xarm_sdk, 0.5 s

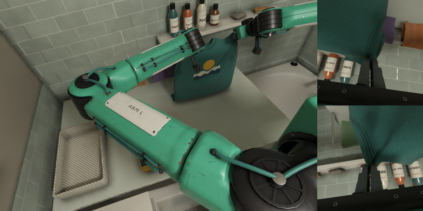R 720 -142 359, 78 0 -62, 0 100 0, 4. L 718 149 357, 77 0 -64, 0 100 0, 4. Base. Camera 32 381 820, 66 -10 -74, -28 -95 -13
right.set_servo_cartesian([720.0, -142.0, 358.6, -179.6, 51.6, -179.7])
right.set_gripper_position(27)
left.set_servo_cartesian([718.4, 148.9, 357.4, -179.6, 50.1, -179.7])
left.set_gripper_position(28)
base.move(0.0, 0.0, 0.0)

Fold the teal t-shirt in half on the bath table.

right.set_servo_cartesian([661.4, -142.5, 297.4, -179.4, 46.6, -179.5])
right.set_gripper_position(15)
left.set_servo_cartesian([659.1, 149.1, 298.3, -179.6, 45.1, -180.1])
left.set_gripper_position(29)
base.move(-0.1, -0.1, 0.0)
